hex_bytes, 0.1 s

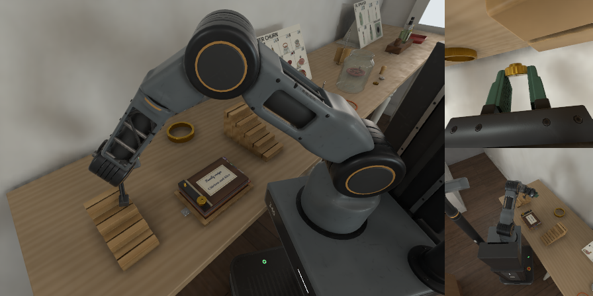R -296 478 474, -31 63 71, -91 2 -42, 26. Base. Camera 1445, 0 67 74, 100 1 0

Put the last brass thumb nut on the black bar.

86D7157717DA8087E0FFF800800800
